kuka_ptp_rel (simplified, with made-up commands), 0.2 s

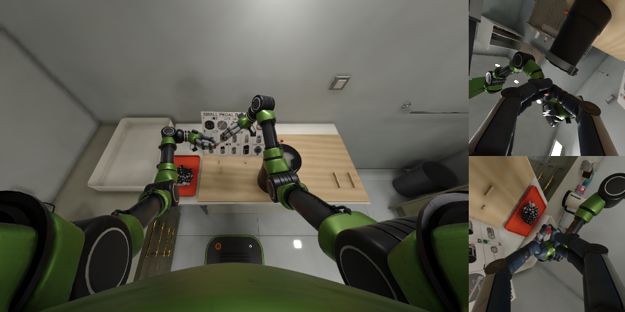R joints -10 32 83 26 -100 -114, 597 40 1152, -35 78 -51, -61 22 76, 24, tips 0 -21 146, 12 20 146, -12 20 146. L joints 12 27 58 77 -90 -165, 573 106 1113, -45 -89 4, 81 -43 -40, 0, tips 0 10 145, 12 0 143, -12 -12 147. Torso joints 771. Base. Head 0 58. Camera 105 1 1762, 53 0 -85, 0 -100 0

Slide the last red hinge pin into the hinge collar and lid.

R: PTP_REL {A1 0.20, A2 0.02, A3 0.98, A4 -1.54, A5 -0.67, A6 -0.64}
R: GRIP(24.5)
L: PTP_REL {A1 -0.79, A2 -0.68, A3 1.95, A4 -0.80, A5 0.67, A6 0.81}
